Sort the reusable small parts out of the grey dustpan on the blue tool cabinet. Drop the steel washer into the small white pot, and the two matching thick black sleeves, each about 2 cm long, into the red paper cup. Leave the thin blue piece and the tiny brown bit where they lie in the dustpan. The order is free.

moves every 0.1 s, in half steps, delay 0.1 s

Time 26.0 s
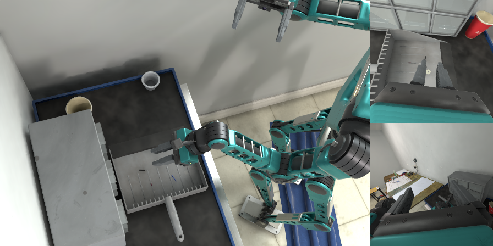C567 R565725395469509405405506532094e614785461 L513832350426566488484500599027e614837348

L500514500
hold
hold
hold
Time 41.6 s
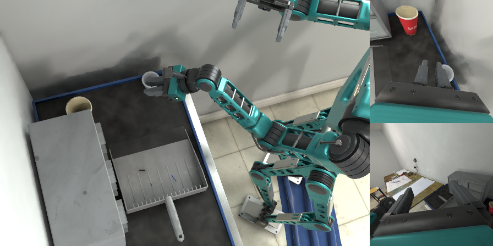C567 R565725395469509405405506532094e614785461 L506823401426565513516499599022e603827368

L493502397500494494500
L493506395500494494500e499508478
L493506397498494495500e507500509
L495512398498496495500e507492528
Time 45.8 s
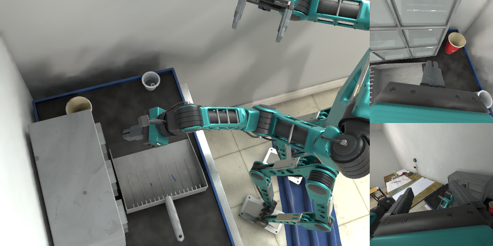C567 R565725395469509405405506532094e613785461 L489811365425566498498500600003e591814377

L432494575500494513500
L427502565500496511500
L430508547502496507500
L450508526501498504500
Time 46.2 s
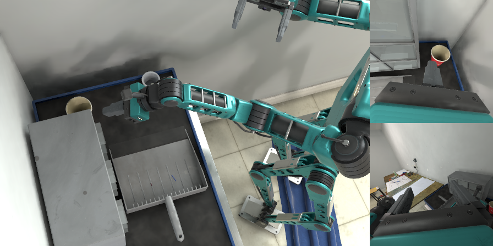C567 R565725395469509405405506532094e614785461 L475811378421561495494500600000e587809378

hold
hold
hold
hold
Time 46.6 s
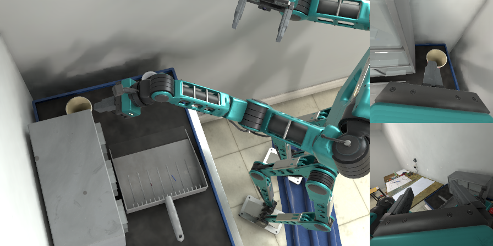C567 R565725395469509405405506532094e614785461 L470811380420559495494500600000e583806378

L500500500
hold
hold
hold
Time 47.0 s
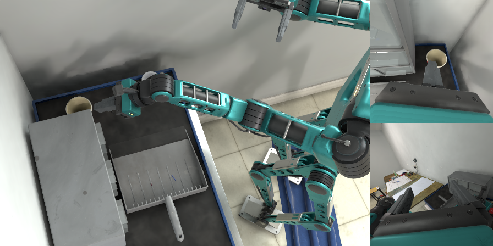C567 R565725395469509405405506532094e614785461 L470811380420559495494500600000e583806378

hold
hold
hold
hold
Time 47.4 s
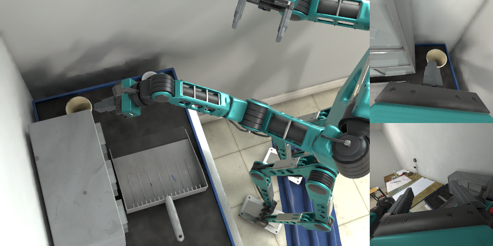C567 R565725395469509405405506532094e614785461 L470811380420559495494500600000e583806378

hold
hold
hold
hold
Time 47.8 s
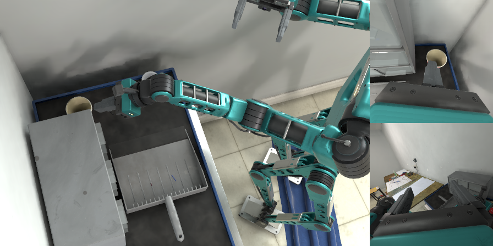C567 R565725395469509405405506532094e613785461 L470811380420559495494500600000e583806378

hold
hold
hold
hold
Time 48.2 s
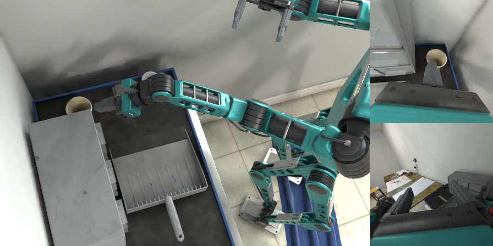C567 R565725395469509405405506532094e613785461 L470811380420559495494500600000e583806378

hold
hold
hold
hold
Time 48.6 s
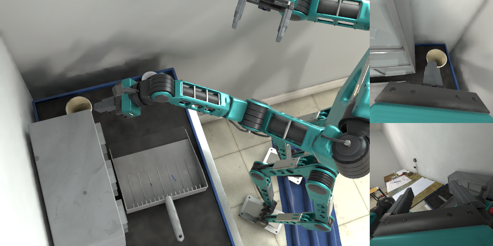C567 R565725395469509405405506532094e613785461 L470811380420559495494500600000e583806378

hold
hold
hold
hold
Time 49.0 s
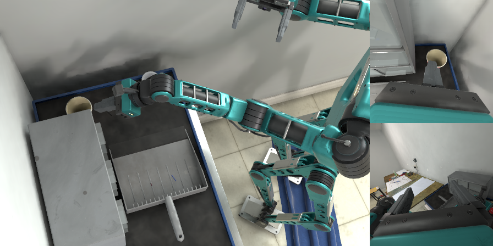C567 R565725395469509405405506532094e613785461 L470811380420559495494500600000e583806378

hold
hold
hold
hold
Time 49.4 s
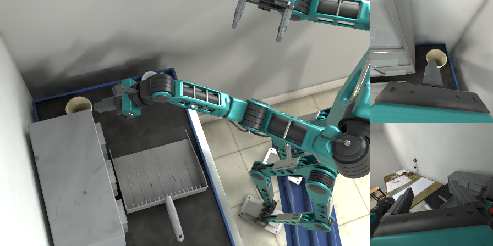C567 R565725395469509405405506532094e614785461 L470811380420559495494500600000e583806378

hold
hold
hold
hold
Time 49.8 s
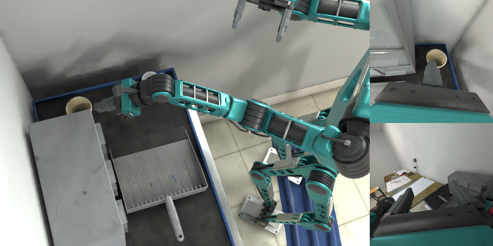C567 R565725395469509405405506532094e614785461 L470811380420559495494500600000e583806378

hold
hold
hold
L500500500500500500510
L502504501500506500506
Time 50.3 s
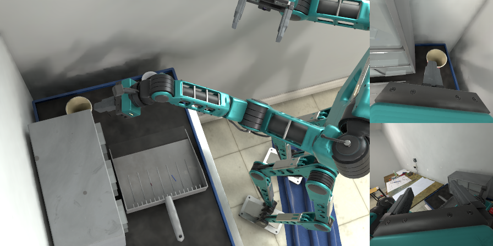C567 R565725395469509405405506532094e614785461 L470811380420559495494500600000e583806378

L505508504500512500508
L507514505500518500500
L508520507499524497500
L510524508499528497505
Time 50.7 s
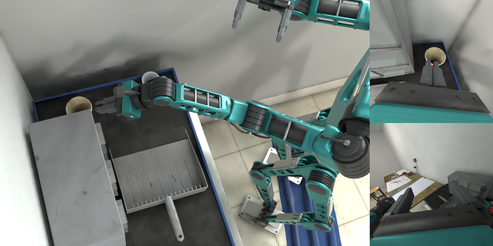C567 R565725395469509405405506532094e614785461 L472814381420560503505500600006e584809376

L511526510501530498511
L512526509501532498500e503512491
L510528508499532497504e507486522
L511530510499532497500e506460549
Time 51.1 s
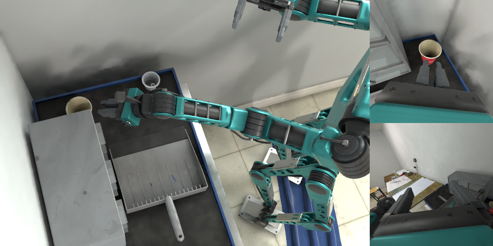C567 R565725395469509405405506532094e614785461 L474820383424561522528501596021e585810376

L512534515499532497505e500448551
L512538515499530497500e493452536
L508538514499526497500e491462520
L505538510498520499500e488474509
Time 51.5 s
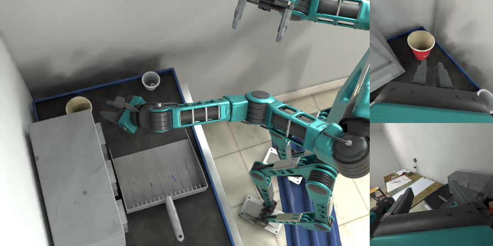C567 R565725395469509405405506532094e614786461 L476827386432562538549500587026e584800384

L503538510498516499500e489482502
L501530509e492492499
L498520506500502500500e496498499
L499512502
